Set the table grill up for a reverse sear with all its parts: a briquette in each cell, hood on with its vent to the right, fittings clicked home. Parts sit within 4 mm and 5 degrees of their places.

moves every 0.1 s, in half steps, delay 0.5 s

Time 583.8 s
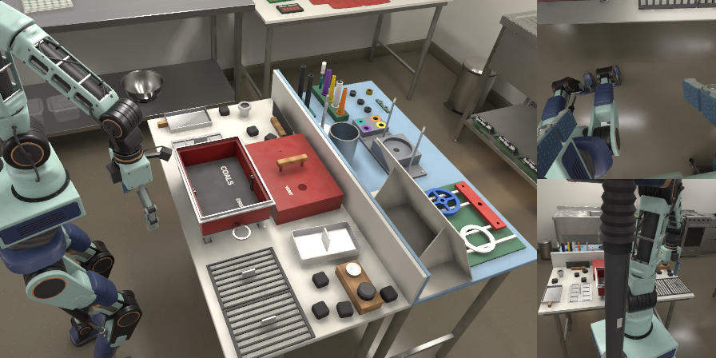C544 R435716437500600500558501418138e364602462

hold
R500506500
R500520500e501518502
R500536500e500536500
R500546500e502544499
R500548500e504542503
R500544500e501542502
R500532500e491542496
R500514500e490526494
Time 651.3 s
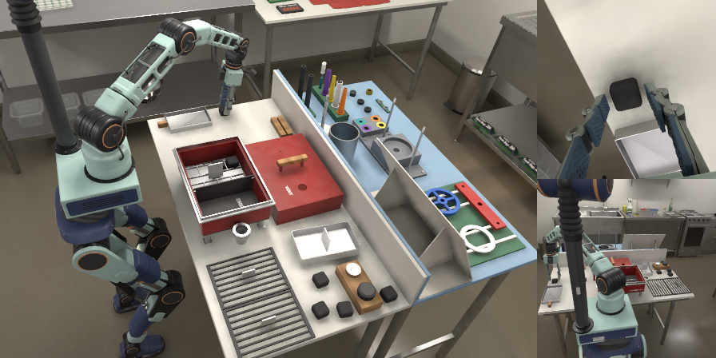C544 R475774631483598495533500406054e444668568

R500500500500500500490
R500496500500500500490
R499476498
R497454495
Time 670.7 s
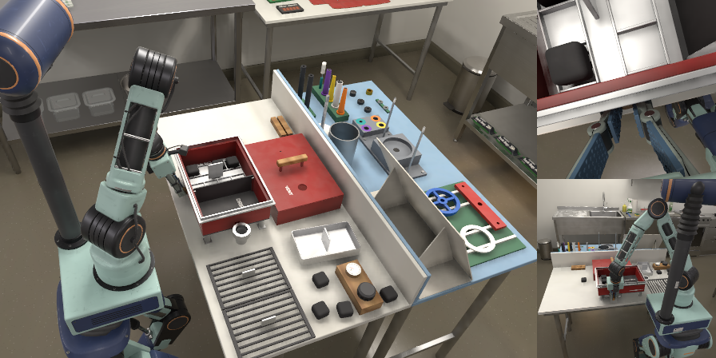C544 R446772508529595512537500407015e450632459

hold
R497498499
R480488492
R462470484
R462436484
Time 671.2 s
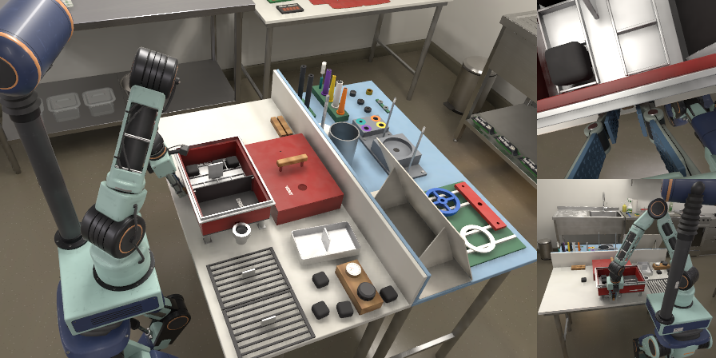C544 R446772508528595511537499407032e450632459

R476402488
R501384488
R525382487
R557398479497502504500
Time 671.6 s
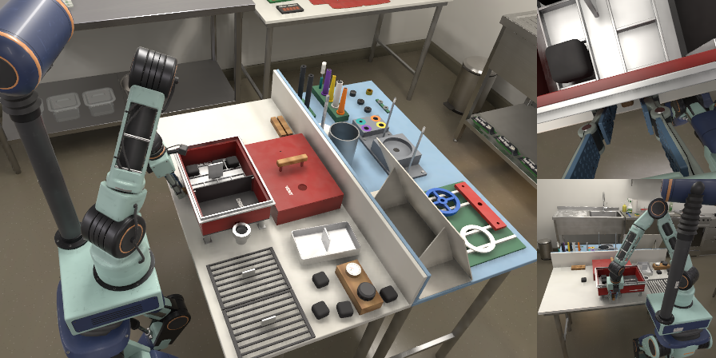C544 R443770507528595511537500407032e448629456

R584424467497504506500
R607456459497504506500
R606484458498502505500
R571498472499502503500
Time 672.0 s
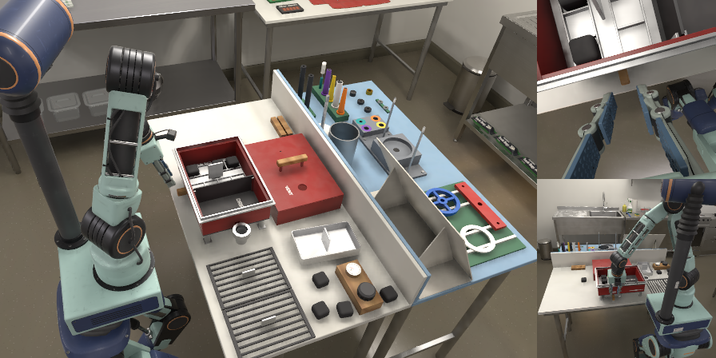C544 R440748504529595511537500407032e438619434

hold
hold
R513500491497500499522
R557504463496502502500
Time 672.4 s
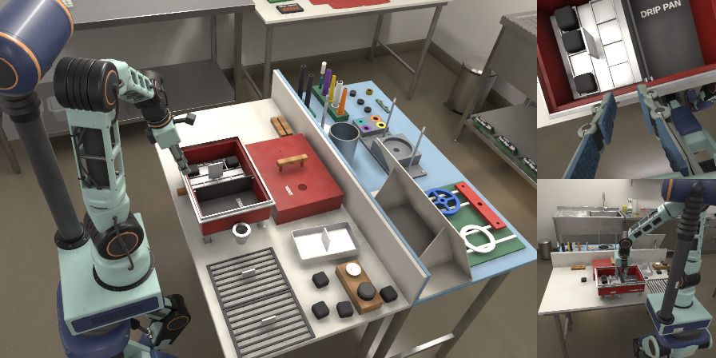C544 R458734496524597509535500406032e428616419

R594506439498504505500
R603504425498504505500
R598504419498504505500
R593504410498504505500
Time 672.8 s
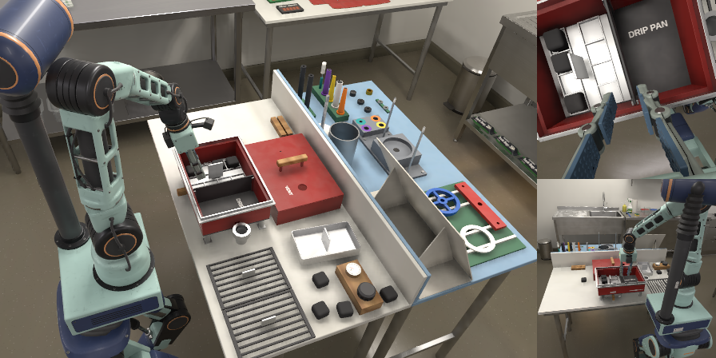C544 R464734494523597509534500406032e428616419

R591506407496504505500
R592506409496502505500
R592504413496502505500
R597504413496504505500
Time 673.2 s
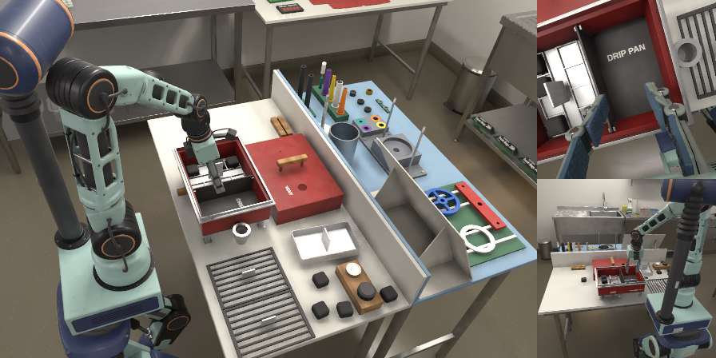C544 R484735480520598507532501405054e429615417

R598504417497504504500e564510505
R600506423497504504500
R603506425496504505500
R605506425496504505500
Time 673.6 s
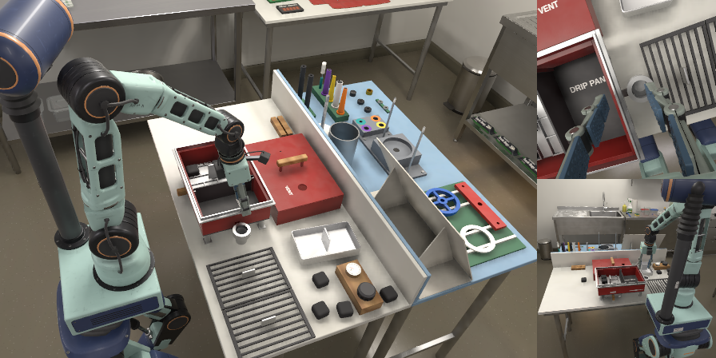C544 R504736461514599506530501405054e436616417

R606506426497504506500
R602506428
R604506427497502504500
R605508425498504505500
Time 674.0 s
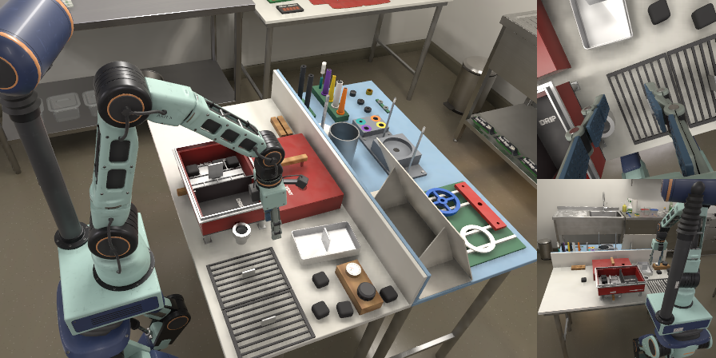C544 R525737442510599504527501404054e452619417

R601522429498504505500
R590550439497504504500
R574576452
R545596470497502499500
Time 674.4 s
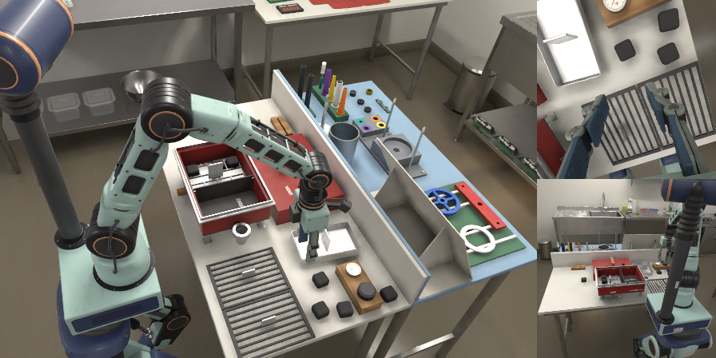C544 R548739426505600502525501403054e472627414

R519594488
R504576500499500498500
R501546502
R499522503
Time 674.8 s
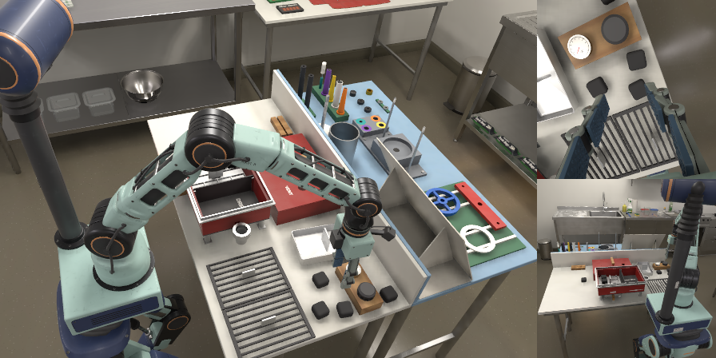C544 R569746411499600501522501403054e492642410

R499506503
hold
hold
R499518503
